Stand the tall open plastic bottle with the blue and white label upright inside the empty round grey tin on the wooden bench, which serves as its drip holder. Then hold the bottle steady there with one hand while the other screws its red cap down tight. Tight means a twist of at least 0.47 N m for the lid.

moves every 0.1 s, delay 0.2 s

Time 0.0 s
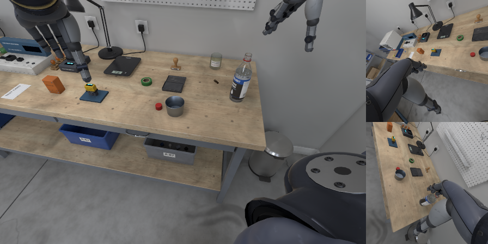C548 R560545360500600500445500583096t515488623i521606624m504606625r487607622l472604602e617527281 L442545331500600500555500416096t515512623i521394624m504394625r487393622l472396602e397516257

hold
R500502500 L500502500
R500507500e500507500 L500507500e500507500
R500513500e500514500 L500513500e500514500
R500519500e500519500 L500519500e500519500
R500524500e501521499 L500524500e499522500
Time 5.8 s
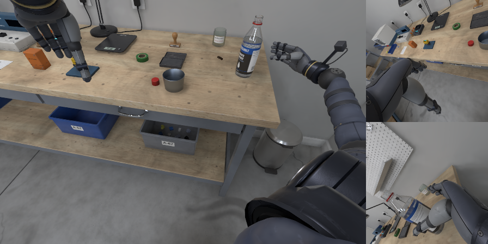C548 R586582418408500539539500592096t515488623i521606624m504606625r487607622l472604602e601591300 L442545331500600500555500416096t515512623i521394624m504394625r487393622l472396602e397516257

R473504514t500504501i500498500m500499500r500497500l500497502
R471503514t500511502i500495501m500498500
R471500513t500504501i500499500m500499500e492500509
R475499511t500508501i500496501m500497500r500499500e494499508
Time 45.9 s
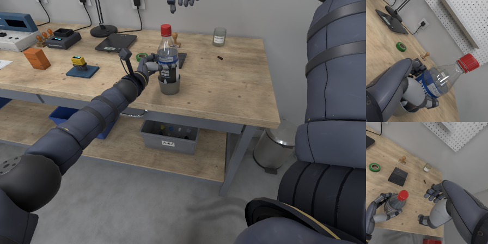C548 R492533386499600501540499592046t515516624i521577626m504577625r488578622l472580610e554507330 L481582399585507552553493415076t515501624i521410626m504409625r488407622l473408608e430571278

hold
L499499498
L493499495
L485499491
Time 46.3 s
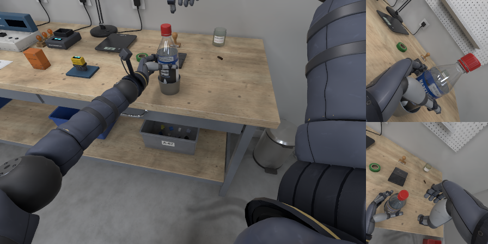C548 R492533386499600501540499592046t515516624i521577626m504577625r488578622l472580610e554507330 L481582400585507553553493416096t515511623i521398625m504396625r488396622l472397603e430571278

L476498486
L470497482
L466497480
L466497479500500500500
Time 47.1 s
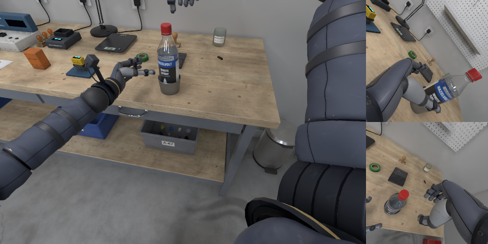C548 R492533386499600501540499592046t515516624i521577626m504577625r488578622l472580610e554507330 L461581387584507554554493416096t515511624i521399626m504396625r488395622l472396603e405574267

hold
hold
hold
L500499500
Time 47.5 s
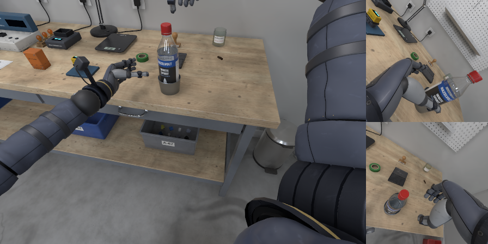C548 R492533386499600501540499592046t515516624i521577626m504577625r488578622l472580610e554507330 L457581385584507553554493416096t515511624i521399626m504396625r488395622l472396603e401574265

hold
hold
hold
hold
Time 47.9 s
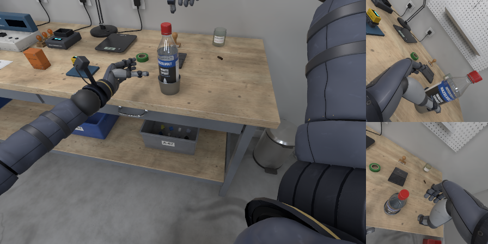C548 R492533386499600501540499592046t515516624i521577626m504577625r488578622l472580610e554507330 L457580385584507553554493416096t515511624i521399626m504396625r488395622l472396603e402574265

hold
hold
hold
hold
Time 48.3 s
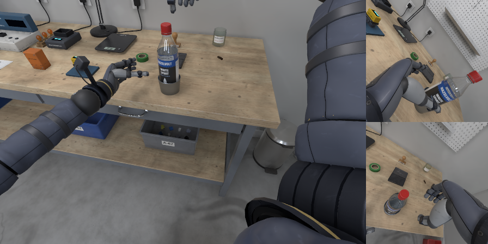C548 R492533386499600501540499592046t515516624i521577626m504577625r488578622l472580610e554507330 L457580385584507553554493416096t515511624i521399626m504396625r488395622l472396603e402574265

hold
hold
hold
hold
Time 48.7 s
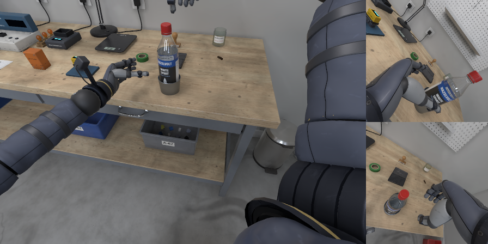C548 R492533386499600501540499592046t515516624i521577626m504577625r488578622l472580610e554507330 L457580385584507553554493416096t515511624i521399626m504396625r488395622l472396603e402574265

done
